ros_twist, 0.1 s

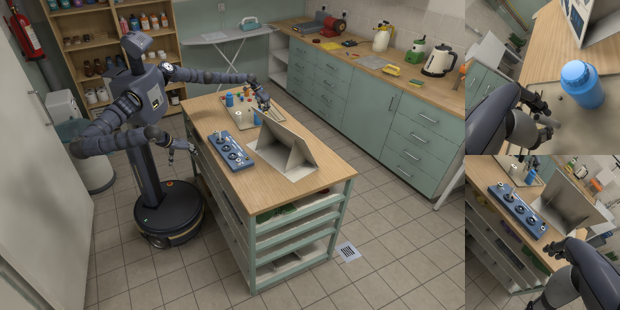R 432 -363 1093, 0 0 -100, 56 83 0, 96, tips 15 -12 123, 21 106 124, 4 106 125, -13 107 122, -28 104 102. L 640 448 911, 0 0 -100, -94 34 0, 15, tips 15 -30 124, 24 -59 126, 6 -62 125, -10 -40 66, -21 -39 60. Base. Camera 994 -1260 1930, -26 73 -63, 96 29 -5

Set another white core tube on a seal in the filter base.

right_twist: {linear: {x: 0.000, y: 0.000, z: 0.000}, angular: {x: 0.00, y: 0.00, z: 0.00}}
right_gripper: {position: 0.096}
right_thumb: {thumb_x: 0.000, thumb_y: 0.000, thumb_z: 0.000}
right_index: {index_x: 0.000, index_y: 0.000, index_z: 0.000}
right_middle: {middle_x: 0.000, middle_y: 0.000, middle_z: 0.000}
right_ring: {ring_x: 0.000, ring_y: 0.000, ring_z: 0.000}
right_little: {little_x: 0.000, little_y: 0.000, little_z: 0.000}
left_twist: {linear: {x: 0.000, y: 0.000, z: 0.000}, angular: {x: 0.00, y: 0.00, z: 0.00}}
left_gripper: {position: 0.007}
left_thumb: {thumb_x: 0.001, thumb_y: -0.012, thumb_z: 0.000}
left_index: {index_x: 0.000, index_y: 0.018, index_z: -0.004}
left_middle: {middle_x: 0.000, middle_y: 0.017, middle_z: 0.000}
left_ring: {ring_x: 0.000, ring_y: 0.000, ring_z: 0.000}
left_little: {little_x: 0.000, little_y: 0.000, little_z: 0.000}
cmd_vel: {linear: {x: 0.000, y: 0.000}, angular: {z: 0.00}}
